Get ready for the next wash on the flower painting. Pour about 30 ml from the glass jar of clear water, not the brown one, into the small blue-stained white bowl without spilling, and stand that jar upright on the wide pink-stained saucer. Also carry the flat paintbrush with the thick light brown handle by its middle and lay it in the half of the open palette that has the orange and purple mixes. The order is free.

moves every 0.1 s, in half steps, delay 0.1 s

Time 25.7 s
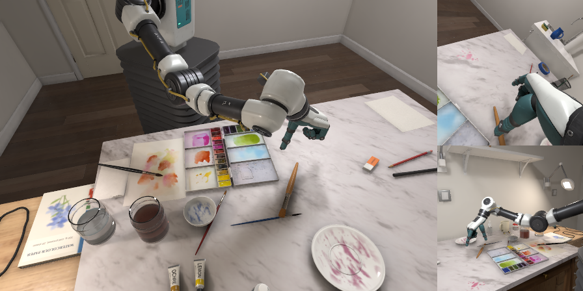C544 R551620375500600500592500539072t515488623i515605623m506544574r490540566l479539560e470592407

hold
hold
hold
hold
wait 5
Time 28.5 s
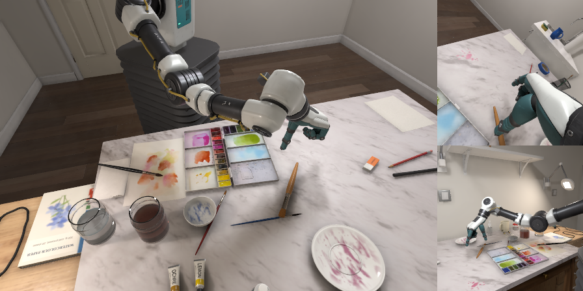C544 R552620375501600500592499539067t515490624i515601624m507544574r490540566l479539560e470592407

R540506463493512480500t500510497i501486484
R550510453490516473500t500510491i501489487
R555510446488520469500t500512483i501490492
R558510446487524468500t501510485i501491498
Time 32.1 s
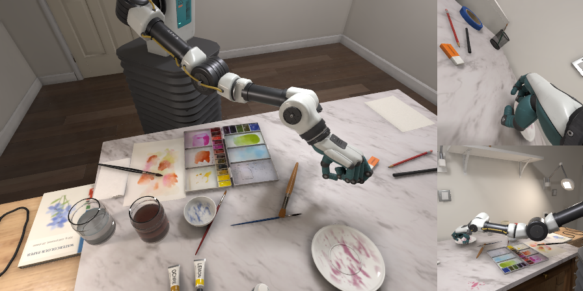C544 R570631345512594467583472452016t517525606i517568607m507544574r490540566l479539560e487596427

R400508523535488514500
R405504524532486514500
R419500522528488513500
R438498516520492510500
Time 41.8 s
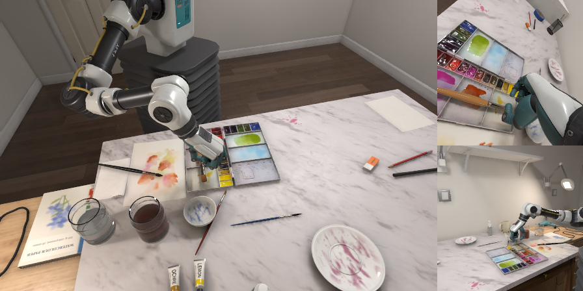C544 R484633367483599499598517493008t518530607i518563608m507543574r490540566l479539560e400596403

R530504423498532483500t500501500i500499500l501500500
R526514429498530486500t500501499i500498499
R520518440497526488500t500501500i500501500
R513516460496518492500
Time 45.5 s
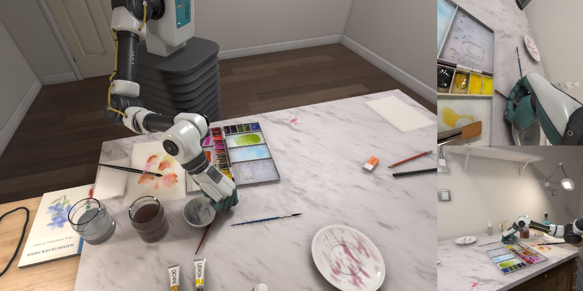C544 R493648341492598481592500460000t518536606i519553606m507543568r490540560l479540554e417614413

R500498503
R503496502500502500500
R509494504500504500500m500501499r499501499l500501499
R514492505500506500500
R518490506500510500500t500502500i500498500r500502500l500501500
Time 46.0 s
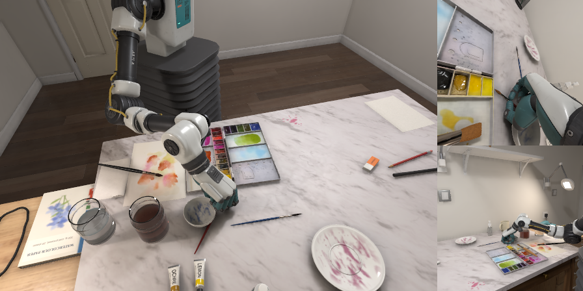C544 R493648341492598481591500459000t518536606i519553607m507544565r490541558l479540552e419615413

R524488505500514500500t500501500i500499500m500500501r500501501l500500501
R530488507500518500500t500502500i500498500m500500502r500500502l500499502
R537488508500522500500i500498499m500500503
R542492507497526500500
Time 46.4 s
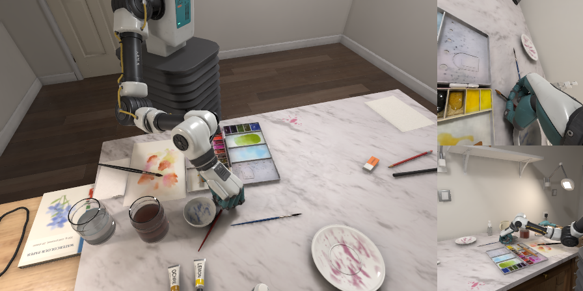C544 R498646342490598482587500451000t517536606i519553607m507544566r490542559l478541553e426618415

R548492506497530500500i500497499r500500501
R549494504500530500500l501500501
R549494504500530500500t500503499
R548496503500530500500
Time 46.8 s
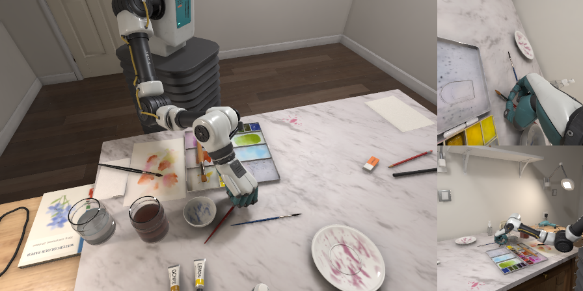C544 R507646342487598484576500435000t517536607i519552608m507544568r490541560l478540554e442620420

R545496504500530500500
R544494501500530500500
R543496500499530502500
R542496497499530502500
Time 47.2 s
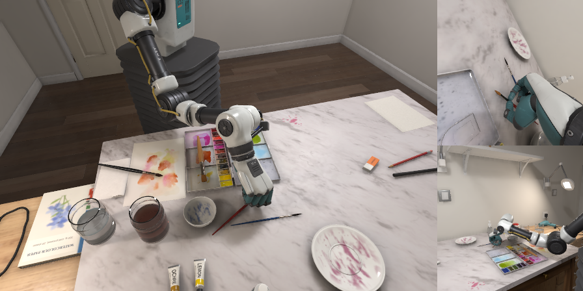C544 R516645343484598488560500420000t517537607i519553608m507544568r490541561l479540555e457618424

R541496496500530500500
R539496494500530500500
R538496496498528499500
R535498496497526500500
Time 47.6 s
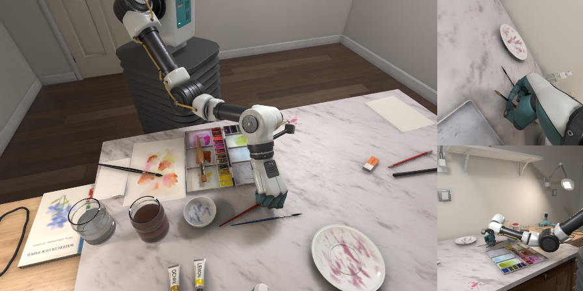C544 R525646342481598492541501409000t517537607i519553608m507544568r490541561l479540555e470611425

R531500496499526502500
R524502495500522500500
R517502498498516499500
R510506500498510499500
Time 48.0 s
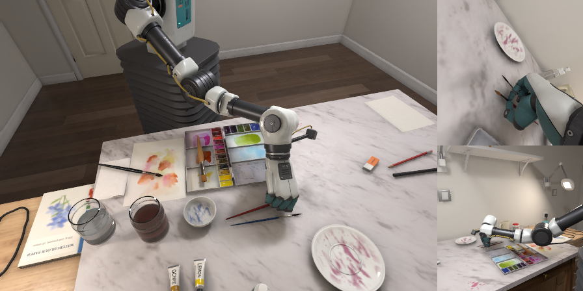C544 R532646340480598495525501403000t517537607i519553608m507544568r490541561l479540555e479603424

R506504502498506499500
hold
R500502503500502500500
hold
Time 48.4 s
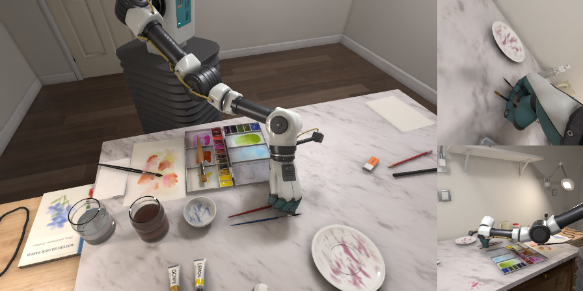C544 R533647340480598495520499402000t517537607i519553608m507544568r490541561l479540555e482600424

Rt501503499i501497498
Ri501497497r500500499l500500499
Rt501502499i501498499
Rt499500500i500500501r500500501l500500501
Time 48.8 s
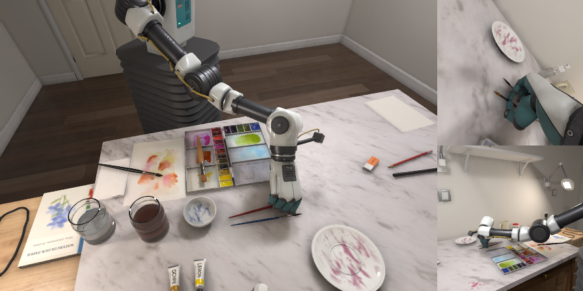C544 R533647340480598496519499402000t517537607i519553608m507544568r490541560l479540555e482599424

Rt500497500i499502500r500500501l500500501
Rt500495501i499505500
R496500505t500492500i498511500m500500502r500500501l500500501
Ri498512501r500500502l500500502
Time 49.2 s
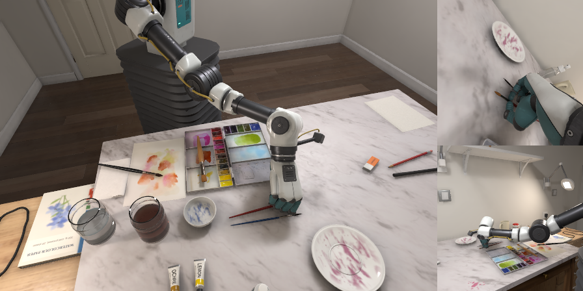C544 R534648340480598496519500402000t517535606i519554607m507544568r490541561l478540555e482599424

Rt501494501i499510501m499500502
Rt501498500i499506501m499499504r500500502l500500502
R499494502t501501500i500501501m500499504r500499503l501499503
R499486502t500504499i500496500m500500501r500499501l501499501
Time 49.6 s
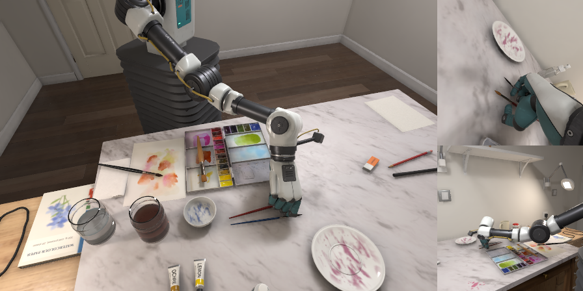C544 R533648340480598496519500402012t517528606i518565607m506544571r490541563l478540557e482600424

R497474500499498502500t500504499i500495499m500500497r500500497l501500498
R493462500497494500500t500503499i501496499r500500497
R485458496496490499500t501499503i500500503
R475458494491484498500t500485516i497516516m500500502r500500502l500500501
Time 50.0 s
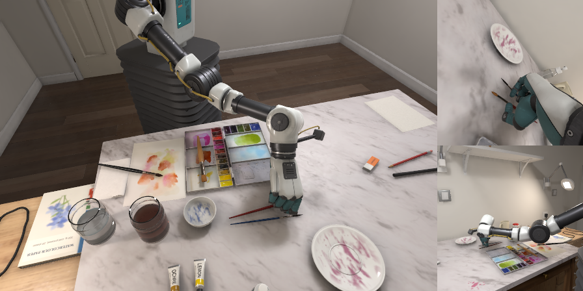C544 R533644340480598495521499402006t517532605i518561607m506543570r490541562l479540557e481600424

R464462491487476500500t501465519i496537518
R454464491483470500500t500462512i498538510m500500504l500499502
R450466493480466500500t498474502i500522501r500500502l500500502
R448468496480466500500t497488498i501509498
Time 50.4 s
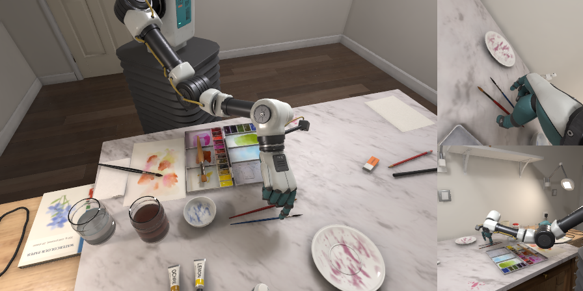C544 R526637337482597484536491407055t518500625i514597626m506543573r490541564l479539558e472609424

R450468497480466500500r500500502l500500501
R448468499480466500500
R452470501477466500500
R453472502477468500500
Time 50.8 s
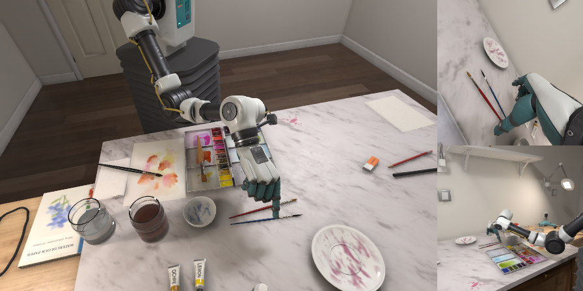C544 R518631335487594469554480418071t516488623i515605624m506543574r490540566l478539559e456618424

R455472504478468499500
R456472505478466499500
R457476508480466500500
R459478512480466500500
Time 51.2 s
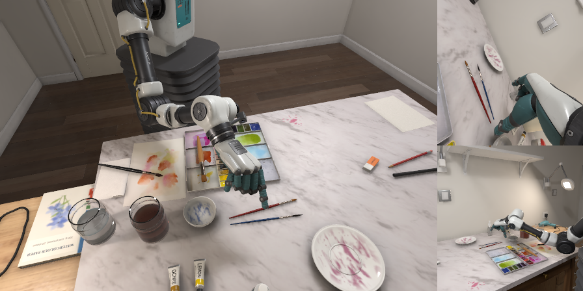C544 R508625335498587450573467440071t516488623i515605624m506543574r490540566l478539560e436622421

R462480514480466500500
R465484516481466498500
R470490517483466500500
R471494518483464502500
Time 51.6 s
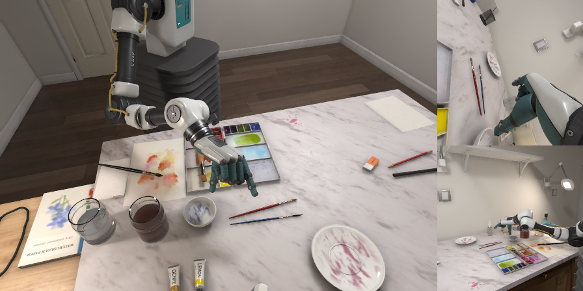C544 R500622337511579440585461464072t515488623i515606624m506543574r490540566l478539560e412617417

R473496520486464505500
R474498521488462506500
R478502519490462507500
R480506517491464508500
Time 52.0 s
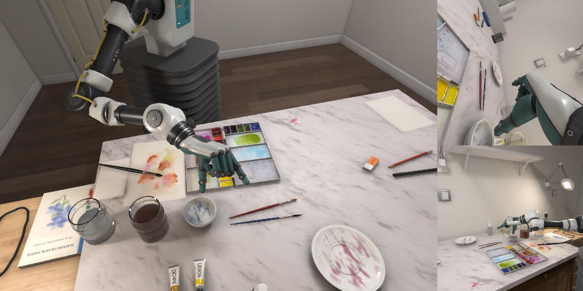C544 R496621340523574436591460488072t515488623i515606624m506543574r490540566l478539560e391601411

R482506517493464512500
R485508514494464515500
R484510511496464519500
R484510505496466519500
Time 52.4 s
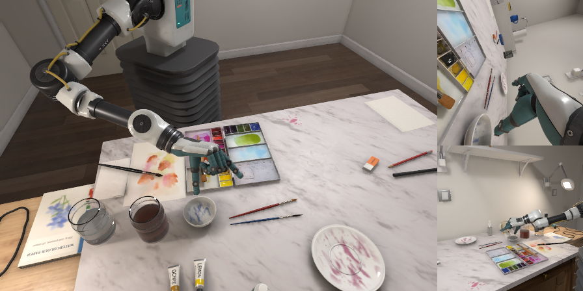C544 R492623343535572440593469517072t515488623i515606624m506543574r490540566l478539560e384580403

R483508502496468522500
R483508500496468525500
R481506498495470526500
R479502494495470526500
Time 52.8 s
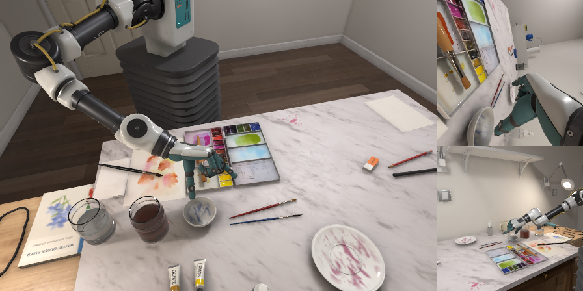C544 R489626343537576446590483540072t515488623i515606624m506543574r490540566l478539560e388560396

R478498493494472528500
R477494490493472530500
R477490490493474530500
R477486490491474528500
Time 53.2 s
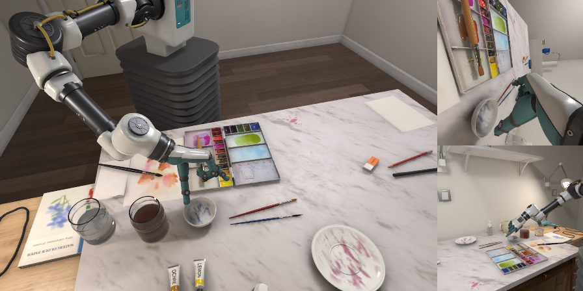C544 R485627342533580450582502558072t515488623i515606624m506543574r490540566l478539560e395550392

R476482489491474528500
R474480491491474528500
R476478492491474528500
R476478495491474528500
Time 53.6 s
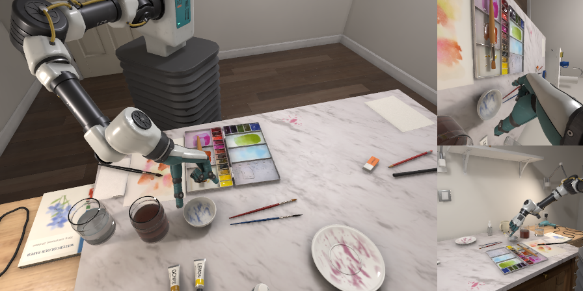C544 R480625339526583450567521571072t515488623i515606624m506543574r490540566l478539560e402543390

R475476496491474528500
R473476500491474528500
R470476500491474528500
R469478502493474530500
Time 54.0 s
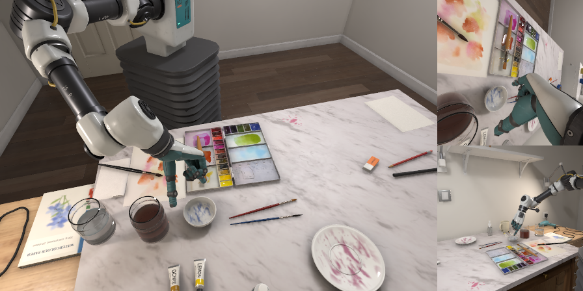C544 R475622337519584449547538580072t515488623i515606624m506543574r490540566l478539560e406537390

R470478503493474530500
R469480504493474530500
R466480505494474531500
R464482508496474529500
